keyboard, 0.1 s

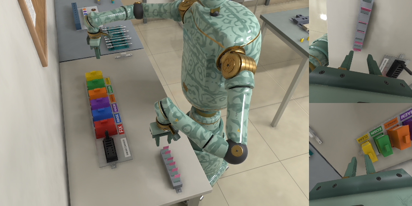R -315 859 1230, 0 100 0, 4 0 -100, 24. L 40 923 677, -1 100 1, -96 -1 -28, 42. Base. Camera 1039, 0 71 70, 100 0 0

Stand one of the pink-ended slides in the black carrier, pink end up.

L> d2 f3
